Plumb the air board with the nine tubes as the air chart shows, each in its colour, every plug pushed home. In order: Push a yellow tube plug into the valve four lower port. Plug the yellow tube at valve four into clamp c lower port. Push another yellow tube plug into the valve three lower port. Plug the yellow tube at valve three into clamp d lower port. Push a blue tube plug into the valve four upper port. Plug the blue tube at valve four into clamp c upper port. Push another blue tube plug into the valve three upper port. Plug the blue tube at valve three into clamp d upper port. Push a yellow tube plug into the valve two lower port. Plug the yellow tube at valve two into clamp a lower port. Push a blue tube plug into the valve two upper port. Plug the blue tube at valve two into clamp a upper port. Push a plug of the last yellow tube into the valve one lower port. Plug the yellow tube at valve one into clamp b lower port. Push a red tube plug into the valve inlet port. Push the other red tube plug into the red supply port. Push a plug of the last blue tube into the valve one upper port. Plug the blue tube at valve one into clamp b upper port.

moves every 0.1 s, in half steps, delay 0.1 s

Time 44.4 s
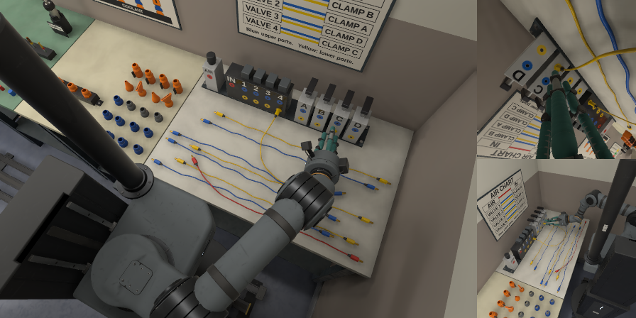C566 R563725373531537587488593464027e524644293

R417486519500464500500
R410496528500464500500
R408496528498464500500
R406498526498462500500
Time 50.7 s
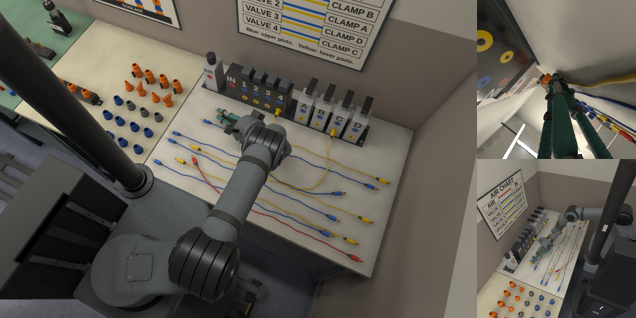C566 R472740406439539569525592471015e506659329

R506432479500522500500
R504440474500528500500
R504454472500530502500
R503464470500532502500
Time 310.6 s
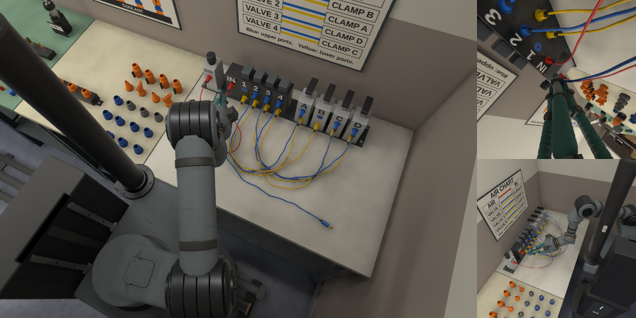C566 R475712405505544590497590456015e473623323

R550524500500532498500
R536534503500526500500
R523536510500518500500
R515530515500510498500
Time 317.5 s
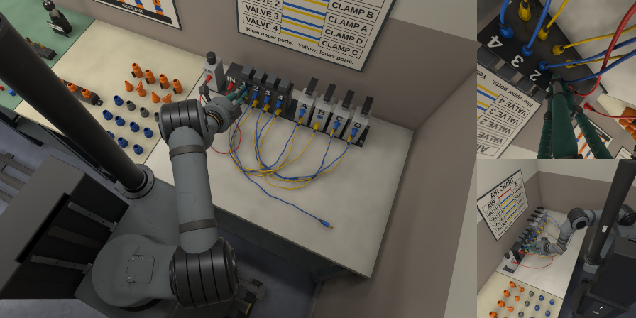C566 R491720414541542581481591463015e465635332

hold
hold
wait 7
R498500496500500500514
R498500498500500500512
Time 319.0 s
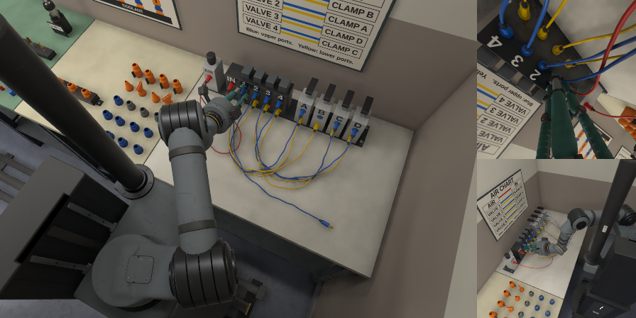C566 R491720414541541581481591463027e465635332

hold
R497484492500504500500
R494468478500508500500
R496456456500514500500
R507454439500524500500
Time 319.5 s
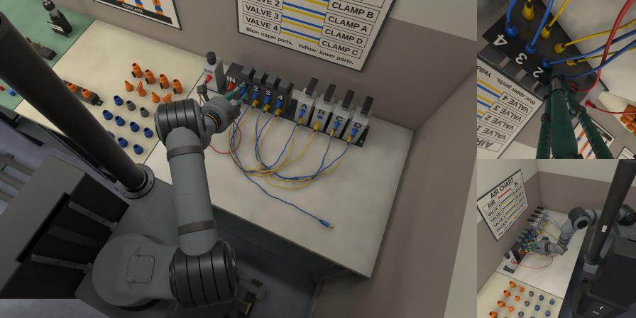C566 R491717412543541580480591464027e463632330

R528472433500532500500
R549496438500536500500
R561508438498538498500
R561508436500540498500
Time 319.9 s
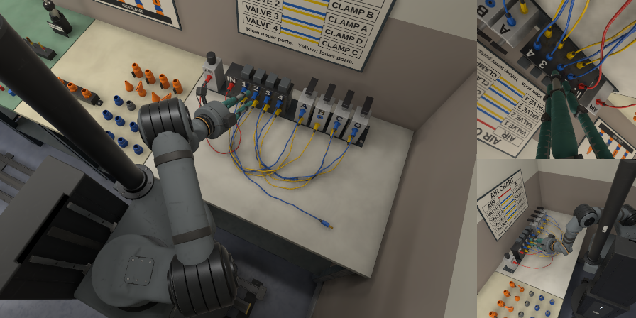C566 R496711399558542570473591469027e459625326

R556508431500540498500
R554508425500540500500
R551510421500540500500
R551512417500540498500
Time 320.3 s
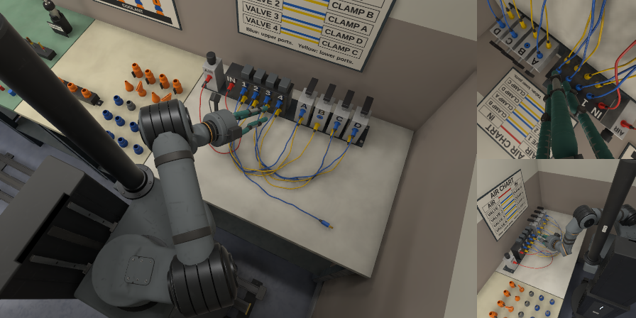C566 R509712384576542550465591477027e459627326

R549512413500540498500
R548514407500540500500
R546516402500538500500
R545518398498538498500
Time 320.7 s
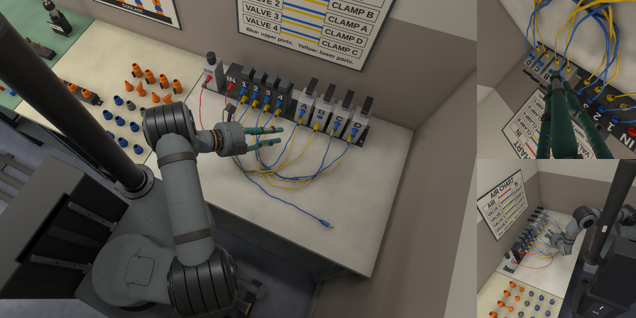C566 R520715366587542527460591488027e461629326

R541520398498538498500
R541520398500538500500
R537520396500536500500
R533522395500534500500
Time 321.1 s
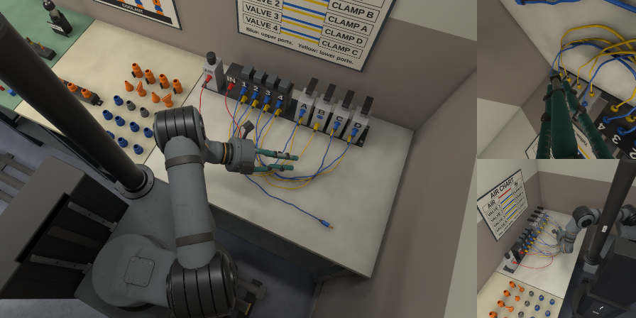C566 R529719344591541503459591499027e465632326

R527524395498532500500
R522528402498530500500
R513538415500526500500
R508544429500520500500
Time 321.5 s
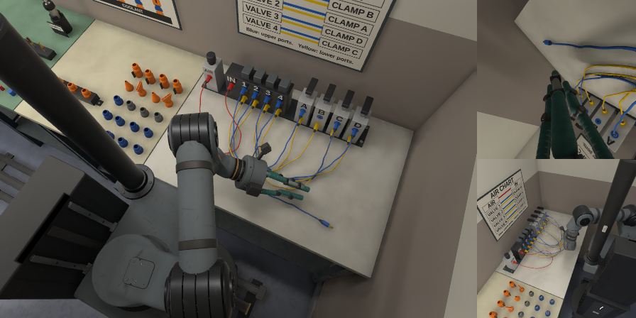C566 R536724322589541481460591508027e471636325

R504544451500514500500
R504538474500510500500
R501522492
R500506498
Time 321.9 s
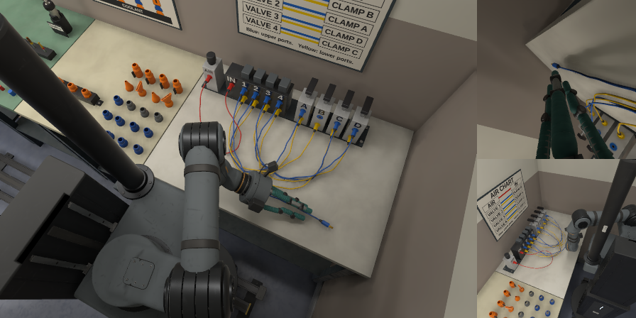C566 R538733311587541471462591513027e474645325

hold
hold
hold
hold
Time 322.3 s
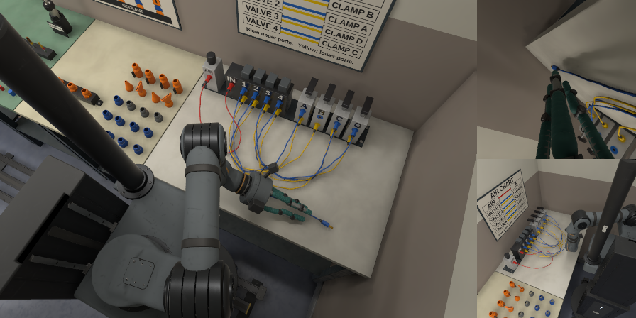C566 R537734311586541470461591513027e474645325

hold
R514502495
R527502492
R545504486
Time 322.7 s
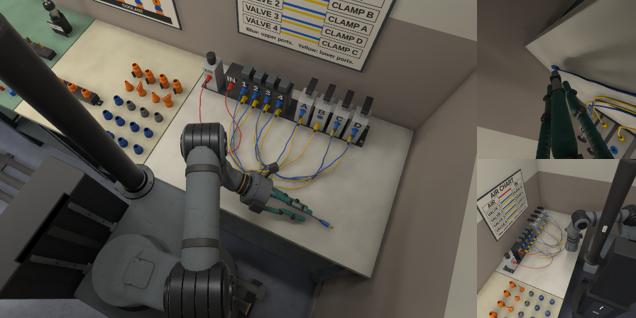C566 R538734310586541470461591513027e475645325

R553508481
R550512480
R541516482500500500500
R527518488
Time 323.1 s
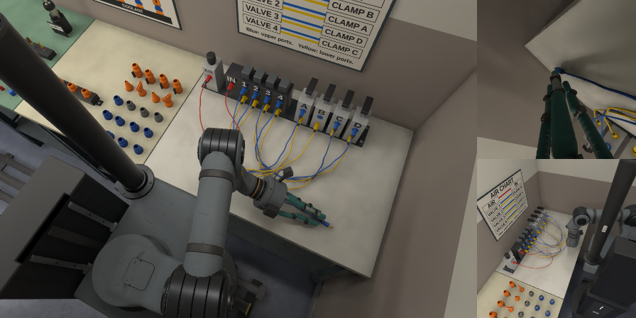C566 R549736307586541470461591513027e485647322

R515516491
R506512495
R502510500500500500473
R500510500
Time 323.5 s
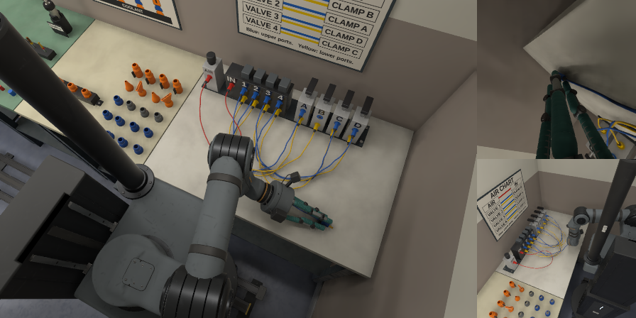C566 R553739305586541470462591513027e488650320

R500508500
R500506498
hold
R498506498500500502500
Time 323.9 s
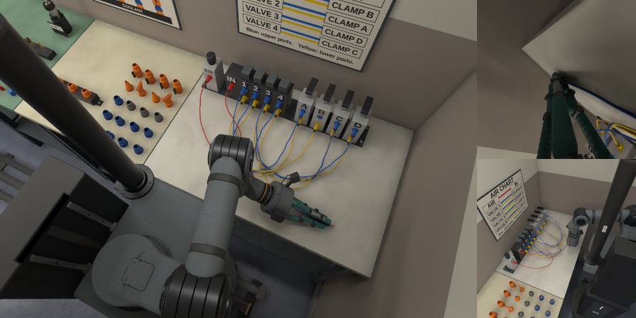C566 R553740305586540470462592513018e488652321

hold
hold
hold
hold
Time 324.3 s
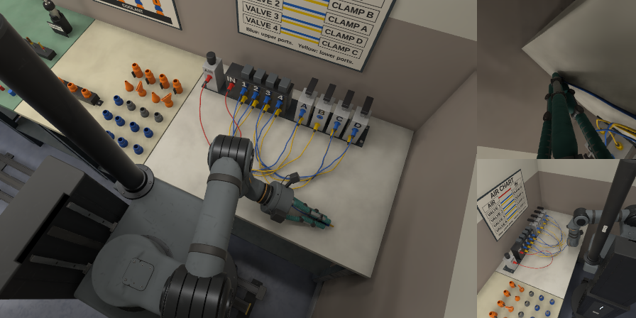C566 R553740305587540470462592513017e488652321

hold
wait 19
R495488506500498502500
R492472519500494502500
R494454541500488502500
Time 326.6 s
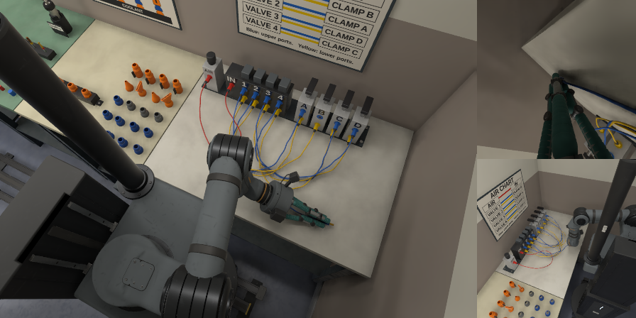C566 R552739306587541471461591513015e488651321

R497446556500482500500
R506446570500474500500
R511452577500470500500
R515458581500466500500
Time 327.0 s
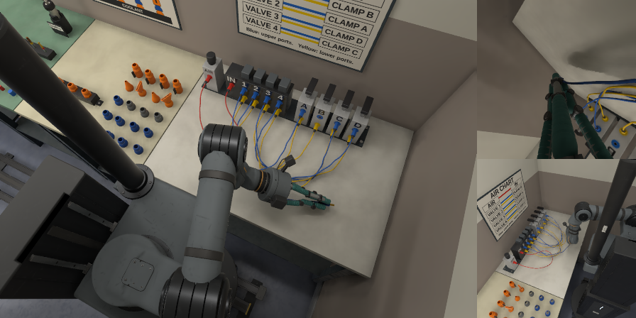C566 R552728319590542485459591507015e485640320

R515464583500464498500
R515468579500464498500
R515470577500462500500
R512472573500462500500
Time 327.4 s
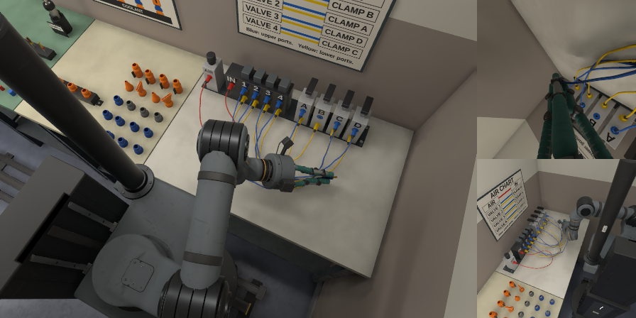C566 R555720337591541509459591495015e486632318

R510474567500464500500
R508476564502464500500
R505480562502462502500
R505486558500462502500
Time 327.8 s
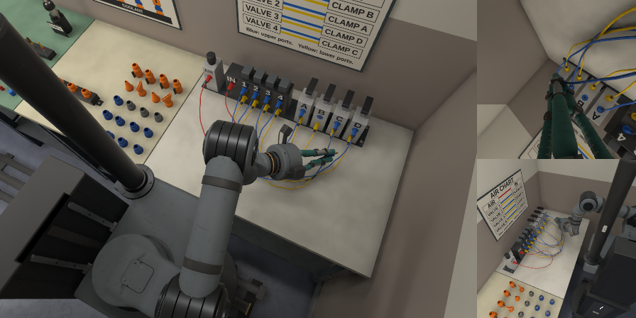C566 R557714352585541533462591485015e490627314

R503488554500462500500
R500492550500462500500
R496494547500462502500
R494498541500462502500
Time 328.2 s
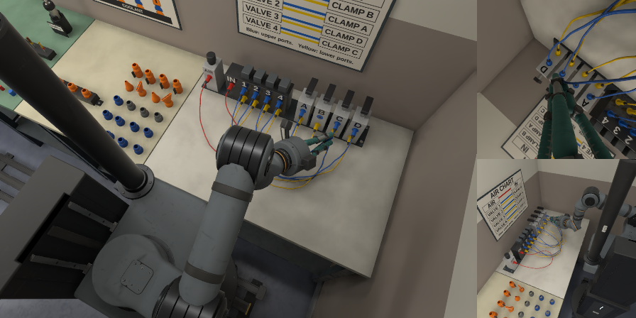C566 R557712364573541555468591474015e496625309

R493502535500462502500
R490506529500464502500
R486508525502464502500
R484508519502462500500
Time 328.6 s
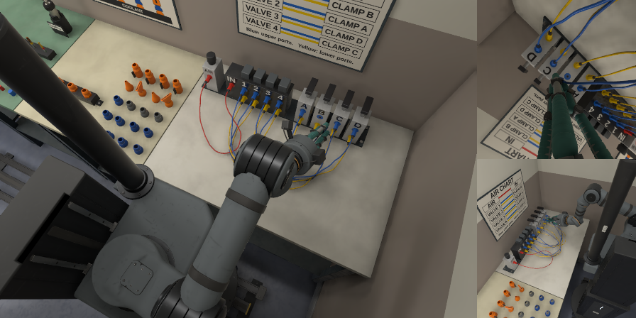C566 R554712371556542572475591466015e504624304

R483510514500462500500
R485522509500466502500
R487532507500472502500
R497534512500482500500
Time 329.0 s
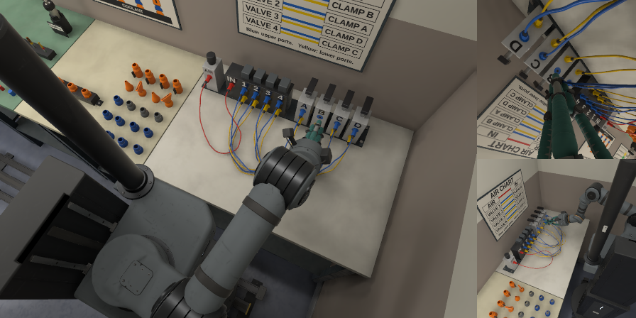C566 R551716374535541584484591462015e513627299

R505530516500490500500
R505520512
hold
hold
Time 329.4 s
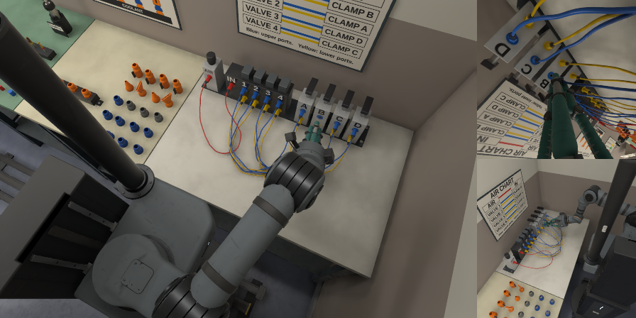C566 R551721377529541586487591461015e518634299

hold
hold
hold
hold
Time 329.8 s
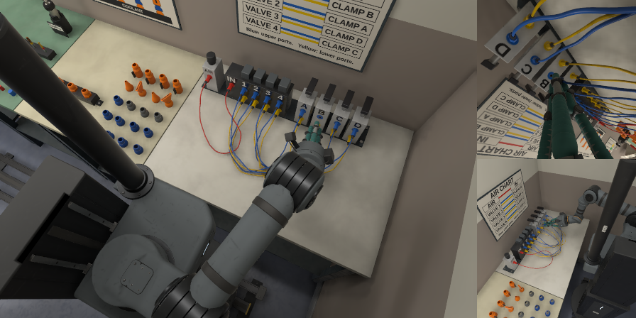C566 R551721377530542586487591461015e518634299

hold
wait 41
R500498504502506500500
R503498510502512500500
R503500510502512500500
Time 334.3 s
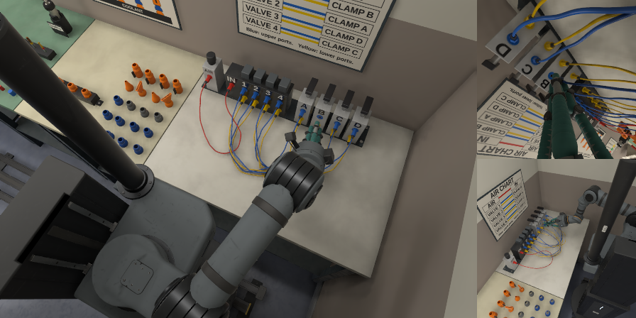C566 R551721377531541586486591461015e517634299

R503500510502510500500
R505498510502508500500
R503498510
R505500510
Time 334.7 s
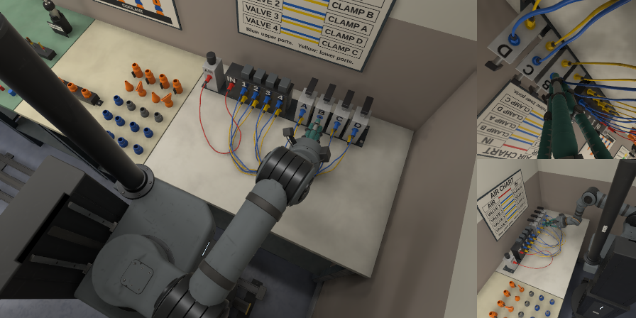C566 R552720379537540584483592464015e514634302

R507500511
R507500511
R507500513
R507500515
